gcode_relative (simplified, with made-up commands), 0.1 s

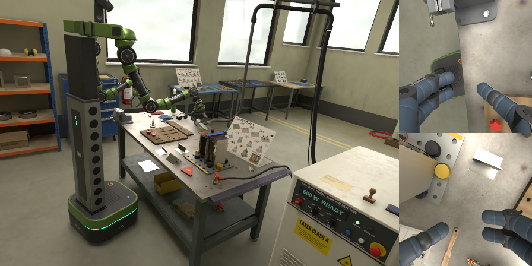R 516 -539 995, -1 2 -100, -23 97 2, 38, tips 0 -28 129, 12 27 130, -12 27 130. L 444 160 972, -26 13 -96, 85 -43 -29, 30, tips 0 24 146, 12 -23 147, -12 -23 147. Base. Camera -952 -1634 1617, 75 55 -36, 62 -78 10

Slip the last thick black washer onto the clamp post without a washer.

T1 G91 G1 X-2.6 Y26.4 Z-8.8 A-0.2 B-0.1 C0.2 S38.1
T2 G91 G1 X0.0 Y0.3 Z-0.1 A0.0 B0.0 C0.0 S30.3
